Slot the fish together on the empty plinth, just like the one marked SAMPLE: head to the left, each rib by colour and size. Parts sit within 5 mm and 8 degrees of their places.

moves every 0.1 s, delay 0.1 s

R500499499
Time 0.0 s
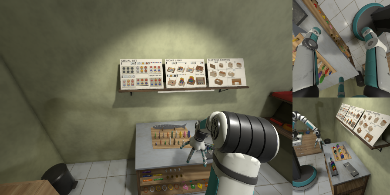C526 R589672369500600500401500490158t500410647i585472647m553573647r447573647l415472647e557547295 E494526

Ri502499499l498499499
Ri510497495l490497495
Ri519494489l481494489
Ri518494489l482494489
Ri516495489l484495489
Ri512496491l488496491
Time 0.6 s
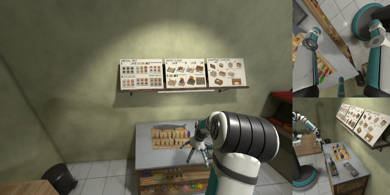C526 R589672369500600500401500490158t500410647i605466636m553573647r447573647l395466636e557547295 E494526

Ri507498494l493498494
Ri504499496l496499496
hold
Rt500504500m498497500r502497500
Rt500507500m496494500r504494500
Rt500510500m494492500r506492500
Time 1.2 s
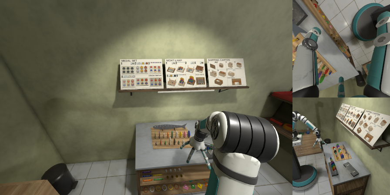C526 R589672369500600500401500490158t500412647i612464629m552571647r448571647l388464629e557547295 E494526

Rt500510500m494492500r506492500
Rt500509500m494492500r506492500
Rt500507500m494491500r506491500
Rt500505500m494491500r506491500
Rt500505500m494491500r506491500
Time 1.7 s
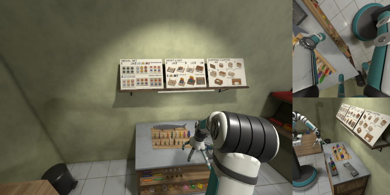C526 R589672369500600500401500490128t500427647i613464629m542558647r458558647l387464629e557547295 E494526

Rt500506500m493491500r507491500
Rt500507500m493491500r507491500
Rt500508500m493491500r507491500
Rt500508500m493491500r507491500
Rt500508500m493491500r507491500
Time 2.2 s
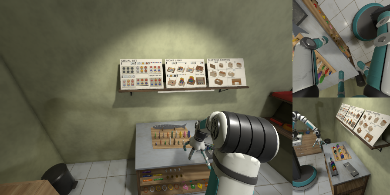C526 R589672369500600500401500490100t500437647i613464629m533545647r467545647l387464629e557547295 E494526

Rt500508500m493491500r507491500
Rt500509500m493490500r507490500
Rt500510500m493490500r507490500
Rt500510500m493490500r507490500
Rt500511500m493490500r507490500
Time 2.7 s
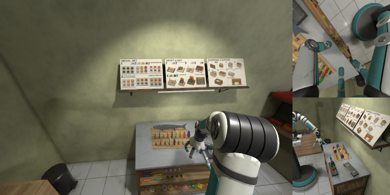C526 R589672369500600500401500490068t500450647i613464629m522531647r478531647l387464629e557547295 E494526

Rt500511499m493490499r507490499
Rt500511499m493490499r507490499
Rt500511500m493490500r507490500
Rt500511500m493491500r507491500
Rt500511500m497496500r503496500
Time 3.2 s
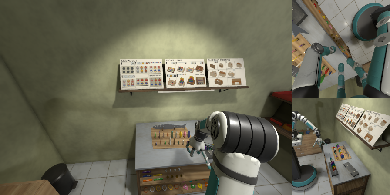C526 R589672369500600500401500490034t500467647i613464629m513517647r487517647l387464629e557547295 E494526

Rt500511500m497496499r503496499
Rt500511500
Rt500503499
Rt500506496i499500501m495493496r505493496l501500501
Rt500502500i500500501m500499500r500499500l500500501
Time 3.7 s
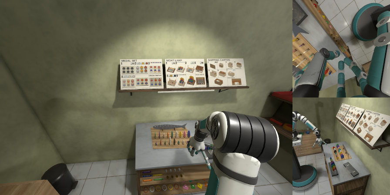C526 R589672369500600500401500490016t500481646i613464629m509512646r491512646l387464629e557547295 E494526

hold
Rt500501502
Rt500501500m499499500r501499500
Rt500508495i497501502m495494496r505494496l503501502
Rt500501500i500500499m500501500r500501500l500500499
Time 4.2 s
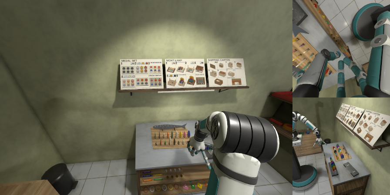C526 R589672369500600500401500490009t500485645i612464630m507509645r493509645l388464630e557547295 E494526

Rt500502499i500500499m499499499r501499499l500500499
Rt500504498i497501503m497497498r503497498l503501503
Rt500508496i496501503m495494496r505494496l504501503
Rt500505497i494502505m496496497r504496497l506502505
Rt500501500i494502505m497499499r503499499l506502505
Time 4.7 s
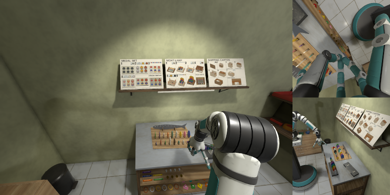C526 R589672369500600500401500490000t500492642i607465633m506506643r494506643l393465633e557547295 E494526

Rt500493505i504499497m502506503r498506503l496499497
R500499498
Ri507498495l493498495
R501499498
Ri502499498l498499498
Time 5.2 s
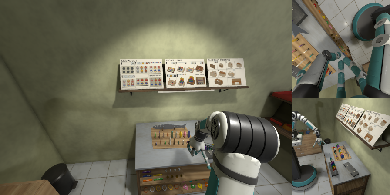C526 R589672369500600500401500490011t500486647i612464630m508511646r492511646l388464630e557547295 E494526

hold
R500499499
B502496500
B506488500
B509480500
B512473500
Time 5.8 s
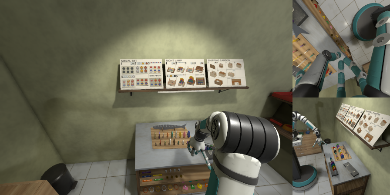C526 R589671369500600500401500490012t500485647i613463629m508511646r492511646l387463629e560546296 E494526

B516467499
B519461499
B522455500
B524450500
B526446499
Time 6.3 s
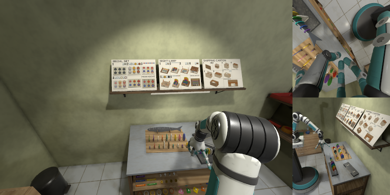C526 R589671369500600500401500490012t500485647i613463629m508511646r492511646l387463629e561547297 E494526

B527442499
B528440500
B529438500
B530438499
B530438499
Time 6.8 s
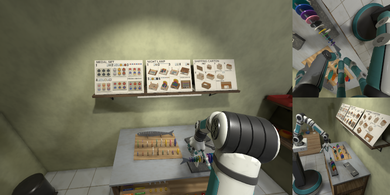C526 R589672369500600500401500490012t500485647i613463629m508511646r492511646l387463629e560547297 E494526

B529439500
B528442500
B526445499
B524449499
B522454500
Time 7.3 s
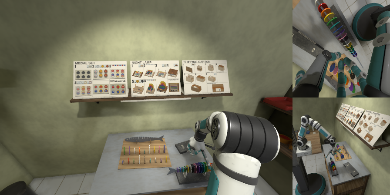C526 R589672369500600500401500490012t500485647i613463629m508511646r492511646l387463629e559547296 E494526

B519459500
B516465499
B514472499
B510479500
B506486500
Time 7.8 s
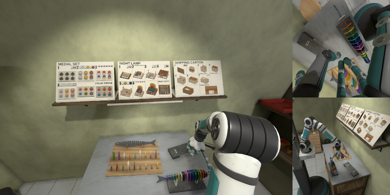C526 R588672369500600500401500490012t500485647i613463629m508511646r492511646l387463629e557547295 E494526

B503494500
hold
hold
hold
hold
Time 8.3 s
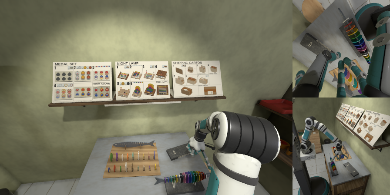C526 R589672369500600500401500490012t500485647i613463629m508511646r492511646l387463629e557547295 E494526

E500501
E497514
E490542
E482574
E477598
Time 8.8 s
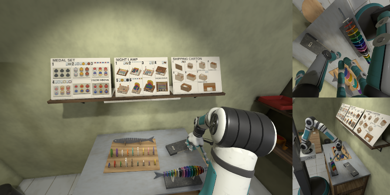C531 R585670372500600500401500487012t500485647i613463629m508511646r492511646l387463629e556544297 E493531

E475604
E479589
E486558
hold
hold
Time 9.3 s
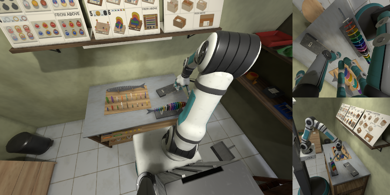C558 R569661385500600500403500476012t500485647i613463629m508511646r492511646l387463629e548536308 E486558

hold
hold
hold
hold
R488499497
R475499496
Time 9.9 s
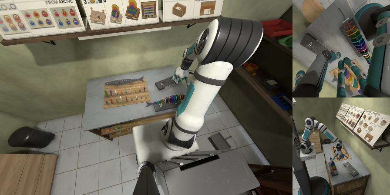C559 R566660386500600500403500476012t500485647i613463629m508511646r492511646l387463629e546535308 E486559

R463499495
R455499493
R451499493501501501500
R449499492502501501500
R449499493
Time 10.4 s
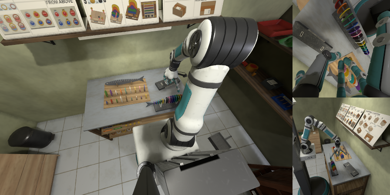C559 R541660383500600501403501477012t500485647i613463629m508511646r492511646l387463629e539533303 E486559

R449499493501501501500
R449500493502501501500
R449500492
R449499492501501501500
R449499493501501502500
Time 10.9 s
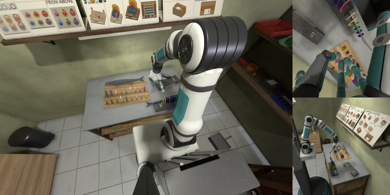C559 R512660379500600504402501478012t500485647i613463629m508511646r492511646l387463629e531532301 E486559

R450501494502500502500
R450502494
R450503493501501501500
R450504493501501501500
R450506493502501501500
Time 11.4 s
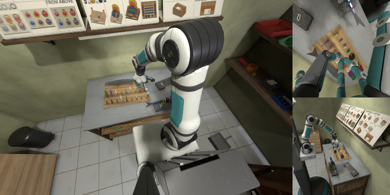C559 R484662376500600506402501479012t500485647i613463629m508511646r492511646l387463629e522534303 E486559

R450508493
R451510493501501502500
R452513493501501502500
R454516494
R455520494502500501500
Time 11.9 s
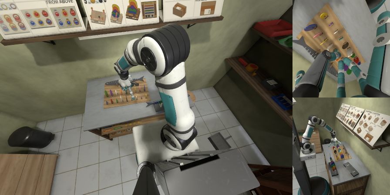C559 R456669372499600509402501481012t500485647i613463629m508511646r492511646l387463629e508540309 E486559

R458527494
R463532494
R473535496
R483536497
R492530498
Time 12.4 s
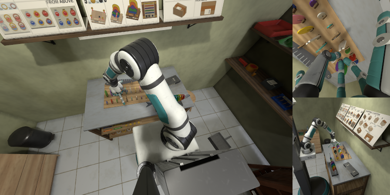C559 R438687370499599510402501481012t500485647i613463629m508511646r492511646l387463629e493553315 E486559

R498521499
R500510499
hold
hold
hold
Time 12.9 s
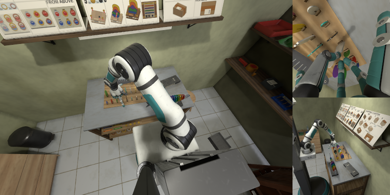C559 R437693370498599510402500481012t500485647i613463629m508511646r492511646l387463629e490556317 E486559

R502499500
hold
hold
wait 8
R504500503500501501500
R506503506
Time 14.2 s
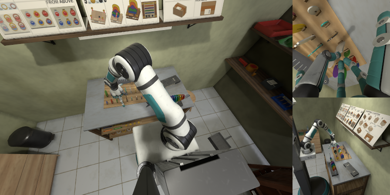C559 R437694370498599510402500482012t500485647i613463629m508511646r492511646l387463629e491556318 E486559

R505510504500501500500
R502515501
R501518500
R502517499
R502512499
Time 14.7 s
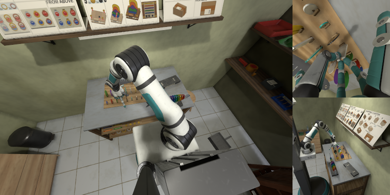C559 R439702372498599510402500483012t500485647i613463629m508511646r492511646l387463629e488561321 E486559

R501507499
hold
hold
hold
R501500500t500504499m498498500r502498500
Rt500506499m497496500r503496500
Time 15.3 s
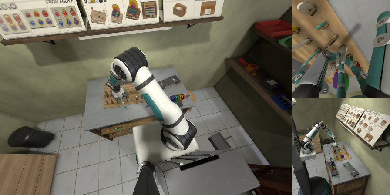C559 R438704372498599510402500483012t500486647i613463629m508511646r492511646l387463629e487562322 E486559

R501500499t500505500
R501500499t500504500m497496500r503496500
R502499499t500499500m498498500r501499500
R502498500t500504497i499501501m497497497r503496497l501500501
R501496500t500508495i496502504m495494495r505494495l504502504
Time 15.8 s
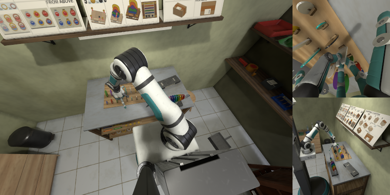C559 R439704372498599510402500483005t500489647i613463629m507508648r493509648l387463629e487562322 E486559

R501493499t500511493i494502505m494492493r507492493l506502505
R501488499t500510494i494502505l506502505
R501484499i494502505l506502505
R501482499i494502505m494493495l506502505
R501484499i494502504l506502504
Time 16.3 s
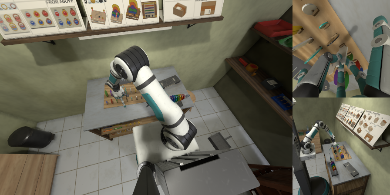C559 R438699372498599510402500483003t500491646i605466635m506508646r494508646l395466635e489559320 E486559

R501490500i494502504l506502504
Ri493502504l506502504
Ri493502504l507502504
Ri493502504l507502504
R502497499i494502503l507502504
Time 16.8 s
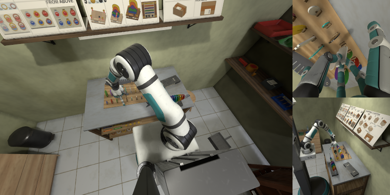C559 R438696372498599510402500483003t500491646i596469642m506508646r494508646l404469642e490557319 E486559

R503486499i494502503m493492495l506502503
R505473501
R514464506501499499500
R525463512501498497500
R536473517501497495500
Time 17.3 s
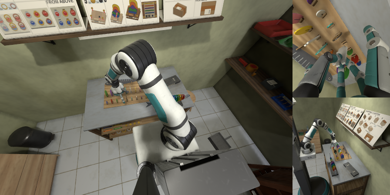C559 R443684374499599511402501481002t500491646i589471645m506507647r494508646l411471645e498549315 E486559

R545485522502496494500
R549494523502495494500
R549498523502495494500
R549499523502496493500
R549499524502496493500
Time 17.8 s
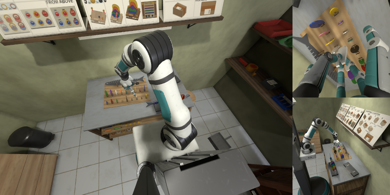C559 R468678386508599514404512474002t500491646i589471645m506507647r494508646l411471645e507546318 E486559

R549499524502496494500
R549500523503496494500
R550500523503496493500
R550500523502496493500
R549501524502496494500
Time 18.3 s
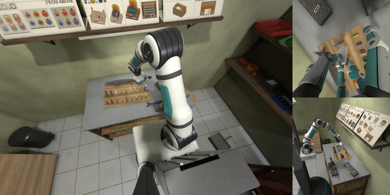C559 R495678400519596519409524467002t500491646i589471645m506507647r494508646l411471645e516546323 E486559

R549502524502496494500
R549504523502496494500
R548506523503496494500
R548509523503496494500t500509495m493492493r506493495
R547513523502496495500
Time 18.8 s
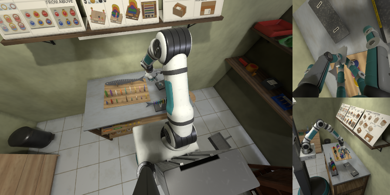C559 R522681413527593524415535461002t500491646i589471645m506507647r494508646l411471645e524550331 E486559

R543520520501498497500
R536525518
R523526511
R512524505
R503517501
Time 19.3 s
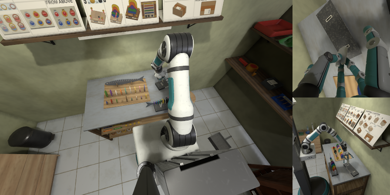C559 R540694423530592525417538459002t500491646i589471645m506507646r493507646l411471645e530560341 E486559

R499511498
R498506498
R499503499
R500501499
hold
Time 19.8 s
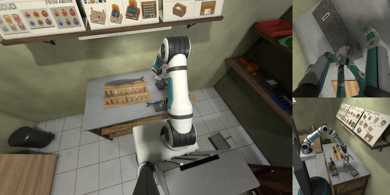C559 R540699423530592526417538459002t500491646i589471645m506507646r493507646l411471645e529562343 E486559

hold
hold
hold
R500502497501500499500
R498505496502500498500
R496505495
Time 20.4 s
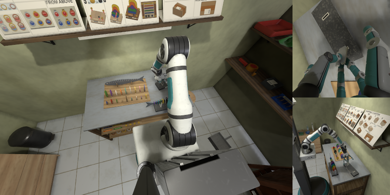C559 R539700422531591527418540460002t500491646i589471645m506507646r493507646l411471645e528562343 E486559

R495503496
R495502497
R497501497499500501500m493493495
R503499499496500506500
R509497502494501512500
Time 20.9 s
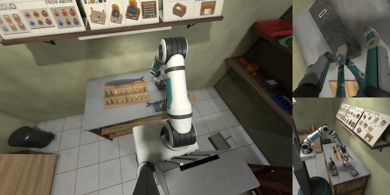C559 R538701421528593525416537459002t500491646i589471645m505508646r493507646l411471645e529562343 E486559

R512497505493500515500
R512498505493500516500
R512500505493500516500
R513501506493500516500m495493495
R509503504496500511500
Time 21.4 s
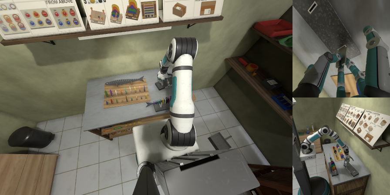C559 R543701423501599511410505457002t500491646i589471645m505507646r493507646l411471645e541565346 E486559

R504505501
R500505499
R500505499
R500503499
hold
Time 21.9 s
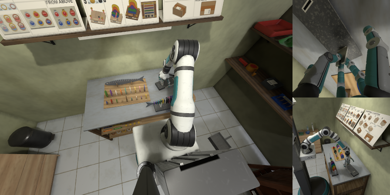C559 R544704424497599511410502457002t500491646i589471645m506507646r494507646l411471645e542567348 E486559

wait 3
Rt500506497m496496497r504495497
Rt500501500m499499500r501499500
R501503499t500499500m500501500r500501500
Rm501501500r500501500
R500500499t500499499r500501499
R500497498m500501499r500501499
